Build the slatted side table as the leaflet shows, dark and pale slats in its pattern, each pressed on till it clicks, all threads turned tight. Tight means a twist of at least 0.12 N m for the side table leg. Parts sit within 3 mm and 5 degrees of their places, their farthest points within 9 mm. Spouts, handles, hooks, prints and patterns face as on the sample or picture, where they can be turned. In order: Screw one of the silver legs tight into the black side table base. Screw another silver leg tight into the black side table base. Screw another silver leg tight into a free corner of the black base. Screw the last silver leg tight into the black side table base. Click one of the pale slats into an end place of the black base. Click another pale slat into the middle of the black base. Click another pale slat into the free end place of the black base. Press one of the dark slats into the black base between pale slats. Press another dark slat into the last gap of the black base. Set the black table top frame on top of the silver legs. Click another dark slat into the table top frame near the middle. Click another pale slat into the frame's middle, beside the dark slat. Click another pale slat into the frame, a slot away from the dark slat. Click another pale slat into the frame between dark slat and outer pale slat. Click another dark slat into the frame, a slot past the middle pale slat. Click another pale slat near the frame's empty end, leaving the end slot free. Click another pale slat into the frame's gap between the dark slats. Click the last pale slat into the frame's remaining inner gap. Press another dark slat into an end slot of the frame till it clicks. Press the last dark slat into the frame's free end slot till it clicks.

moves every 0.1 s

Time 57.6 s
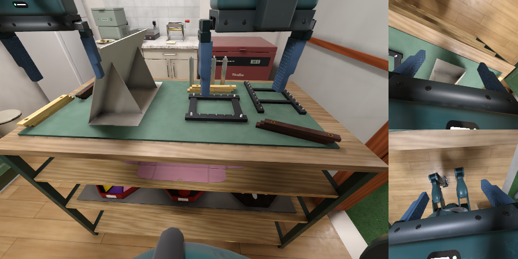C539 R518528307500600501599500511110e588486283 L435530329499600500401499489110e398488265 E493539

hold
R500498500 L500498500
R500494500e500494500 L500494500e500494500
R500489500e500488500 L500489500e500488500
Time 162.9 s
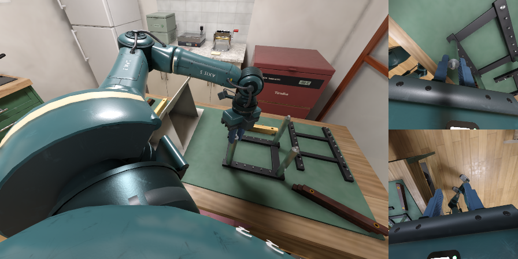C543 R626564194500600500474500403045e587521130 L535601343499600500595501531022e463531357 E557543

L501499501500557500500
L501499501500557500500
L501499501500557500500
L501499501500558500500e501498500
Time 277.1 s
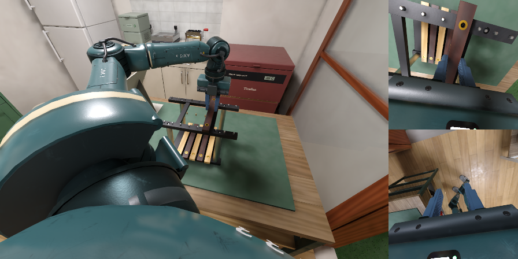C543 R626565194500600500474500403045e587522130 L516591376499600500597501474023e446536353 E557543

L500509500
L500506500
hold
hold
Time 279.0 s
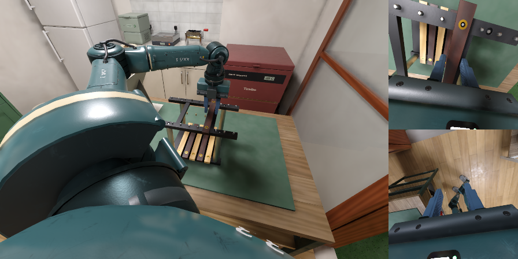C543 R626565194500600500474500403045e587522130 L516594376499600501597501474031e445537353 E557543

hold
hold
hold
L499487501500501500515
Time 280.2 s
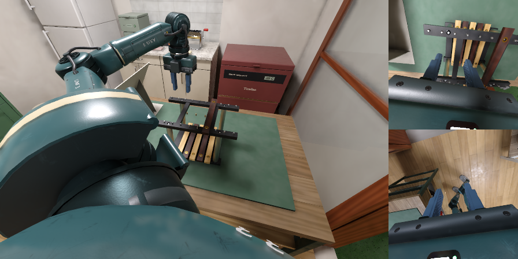C543 R626565194500600500474500403045e587522130 L484576391499600500593501462046e430540345 E557543

L446487525500506501500
L446487525500506500500e493507493
L446488525500506500500
L447488525500506500500
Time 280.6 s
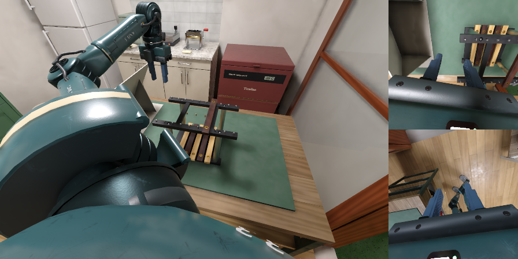C543 R626565194500600500474500403045e587522130 L461571402499600499589500455046e426543342 E557543

L447488526500506501500
L448488526501506501500
L450491525501506501500
L461499519501505501500
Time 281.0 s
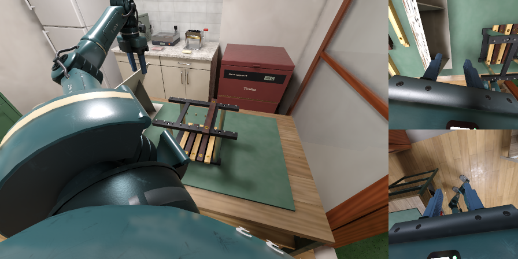C543 R626565194500600500474500403045e587522130 L442567411499600499586500448046e428540344 E557543

L474505513501504501500
L487505507
hold
hold
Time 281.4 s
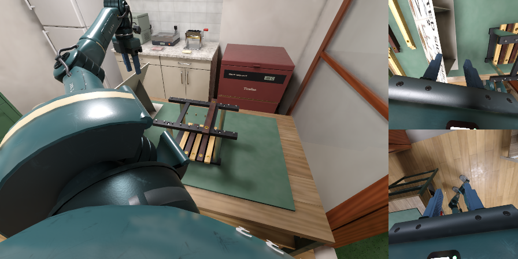C543 R626565194500600500474500403045e587522130 L435568414499600499584501445046e429539344 E557543

hold
hold
hold
B499501502
B496506506
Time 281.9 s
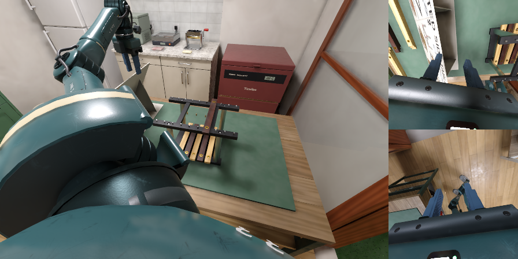C543 R626565194500600500474500403045e587522130 L435568414498600499584501445046e429540345 E557543

B492512513
B487519520
B483524526
B479529531
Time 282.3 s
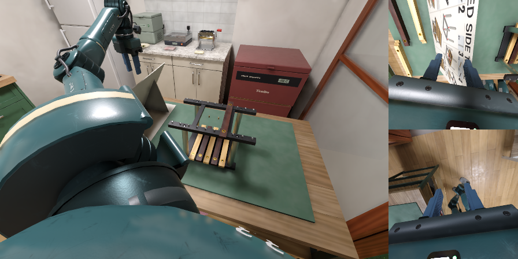C543 R626565194500600500474500403045e587522130 L435568414498600499584501445046e429540344 E557543

B477532535
B475534538
B474535538
B474535538
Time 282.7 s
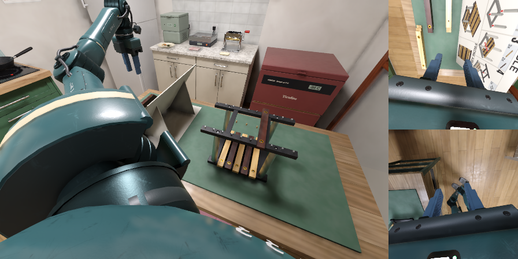C543 R626565194500600500474500403045e587522130 L435568414498600499584501445046e429540344 E557543

B476533537
B478530534
B480527530
B484523524
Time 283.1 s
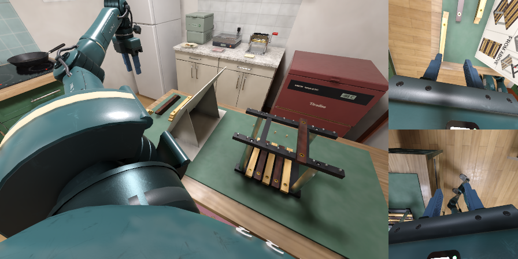C543 R626565194500600500474500403045e588522129 L435568414499600499584501445046e431540344 E557543

B488517518
B493511512
hold
hold
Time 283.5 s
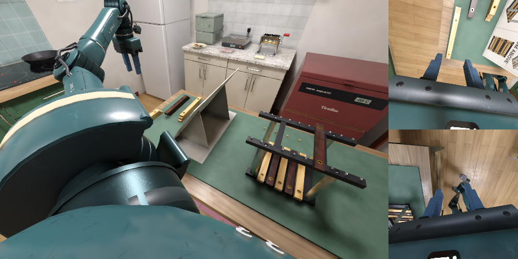C543 R626565194500600500474500403045e588522130 L435568414499600499584501445046e429540344 E557543

hold
L501514498 B500501501
L500530497
L499544497
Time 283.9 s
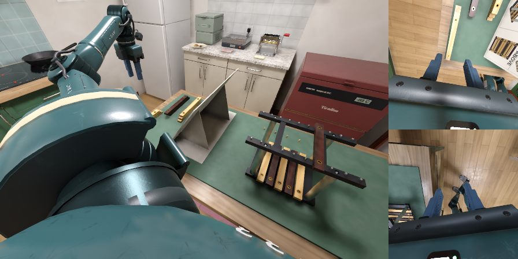C543 R626565194500600500474500403045e587522130 L435576413498600500584501445046e426541342 E557543

L500551499
L500554499
L499555500e496508496
L500555500
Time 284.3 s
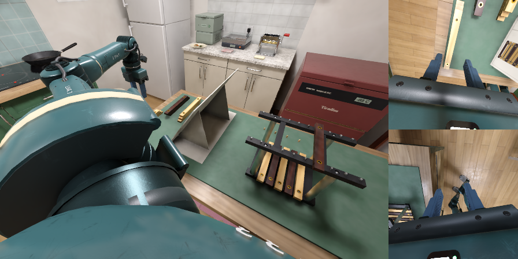C543 R626565194500600500474500403045e587522130 L435599413498600499583501445046e423543340 E557543

L500553500
L499543500
L500531500
L501516500
